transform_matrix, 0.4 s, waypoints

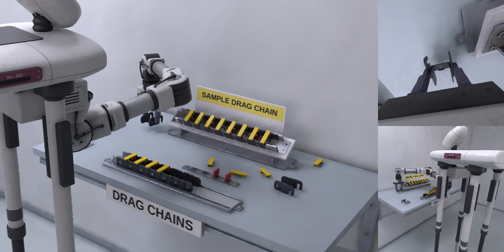R 751 266 901, 1 0 -100, 12 -99 0, 53. Base. Camera -524 -1319 1674, 63 68 -37, 74 -67 4
matrix: 0.992 0.125 0.006 0.751 0.125 -0.992 0.001 0.266 0.006 0.000 -1.000 0.901; gripper: 0.053
base: 0.000 0.000 0.000

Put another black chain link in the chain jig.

matrix: 0.948 0.317 0.010 0.696 0.317 -0.948 0.004 0.235 0.011 -0.001 -1.000 0.931; gripper: 0.042
